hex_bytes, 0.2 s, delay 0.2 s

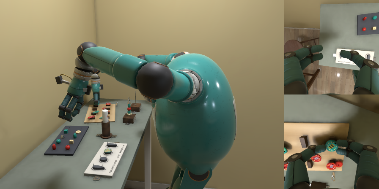R -294 558 1581, -1 100 0, -15 0 99, 23, tips 0 -22 129, 12 19 130, -12 18 130. L -251 344 840, -32 94 -9, 15 14 98, 40, tips 0 29 130, 12 -28 131, -12 -28 131. Base. Camera 577, 0 30 95, 100 1 0

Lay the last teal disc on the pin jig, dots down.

8018007A1800800800EF68008117FE80080080080080080081B8417E47A27FE81FB368007F180080080E80180080E801800800800
